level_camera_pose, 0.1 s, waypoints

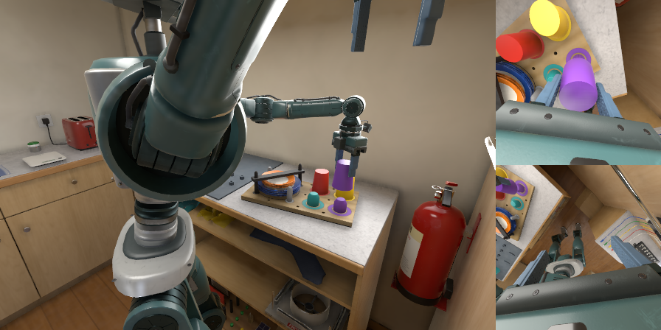R 204 -34 401, 0 100 0, 28 0 -96, 110. L 320 323 755, 0 100 -1, 30 -1 -95, 59. Base. Camera 1341, -1 37 93, 100 2 0
R551492350500600500528500404110 L580581439500600499530499405059 B500500500

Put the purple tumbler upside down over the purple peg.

L580590439501600500528499404055
